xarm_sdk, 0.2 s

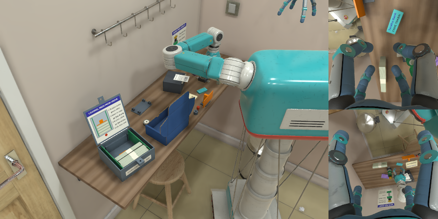R 290 -11 535, 0 0 -100, 0 100 0, 126, tips 0 -73 123, 72 0 123, 0 72 123, -72 0 123. L 425 300 142, -4 -3 -100, -12 99 -2, 48, tips 0 30 123, 30 0 123, 0 -31 123, -30 0 123. Base. Camera -899 510 1011, 75 3 -66, 4 -100 0
right.set_servo_cartesian([289.9, -11.5, 534.8, 180.0, -0.1, -180.0])
right.set_gripper_position(850)
right.move_thumb(0.0, -72.5, 123.2)
right.move_index(72.4, 0.0, 123.3)
right.move_middle(0.0, 72.4, 123.3)
right.move_ring(-72.4, 0.0, 123.3)
left.set_servo_cartesian([424.9, 300.5, 142.2, -178.7, -2.4, -173.2])
left.set_gripper_position(320)
left.move_thumb(0.0, 30.4, 122.9)
left.move_index(30.5, 0.0, 122.8)
left.move_middle(0.0, -30.6, 123.2)
left.move_ring(-30.2, 0.0, 123.3)
base.move(0.0, 0.0, 0.0)

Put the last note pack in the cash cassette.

right.set_servo_cartesian([289.5, -11.5, 534.8, 180.0, -0.1, -179.9])
left.set_servo_cartesian([460.6, 258.7, 136.2, -179.6, -1.0, -172.7])
left.move_thumb(0.0, 30.5, 122.9)
left.move_index(30.4, 0.0, 122.8)
left.move_middle(0.0, -30.4, 123.1)
left.move_ring(-29.6, 0.0, 123.3)
